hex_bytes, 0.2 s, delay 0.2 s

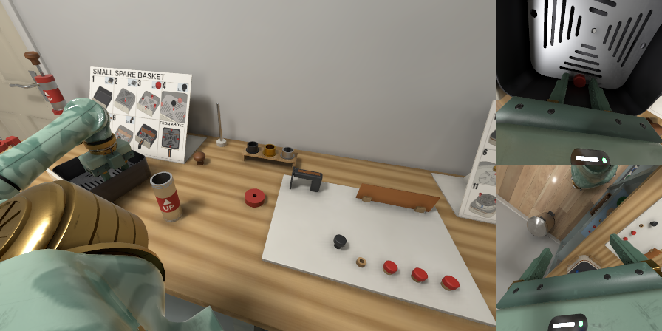R 339 100 -101, 0 100 0, -62 0 78, 110. L -373 417 462, 0 100 0, 53 0 85, 38. Base. Head 52 37. Camera 449, 0 61 80, 100 0 0

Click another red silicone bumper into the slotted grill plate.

80080080080080080000083B8046D2800800800A6B800800800800800
